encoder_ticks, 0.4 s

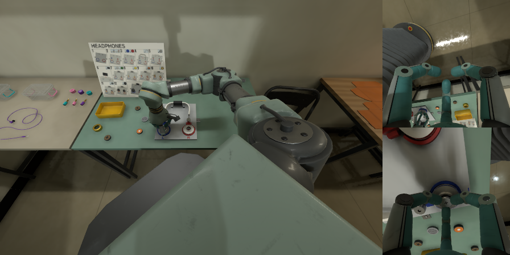R joints 66 40 -79 108 -145 111 118, 457 -182 27, 0 0 -100, -5 100 0, 18, tips 0 -18 132, 15 8 132, -14 8 132. L joints 74 80 -60 134 -127 127 74, 314 370 199, 0 0 -100, 42 91 0, 22, tips 0 19 133, 17 -10 132, -17 -9 133. Torso joints 361. Base. Head -41 55. Camera 79 -46 584, 42 -37 -82, -66 -75 0
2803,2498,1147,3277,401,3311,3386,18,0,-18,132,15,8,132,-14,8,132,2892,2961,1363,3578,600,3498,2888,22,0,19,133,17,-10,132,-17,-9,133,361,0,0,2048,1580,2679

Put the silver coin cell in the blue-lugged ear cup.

2799,2499,1147,3277,400,3308,3386,15,0,-18,133,14,8,132,-13,8,132,2892,2961,1363,3578,599,3498,2888,22,0,18,133,17,-10,132,-16,-9,133,361,0,0,2048,1581,2679
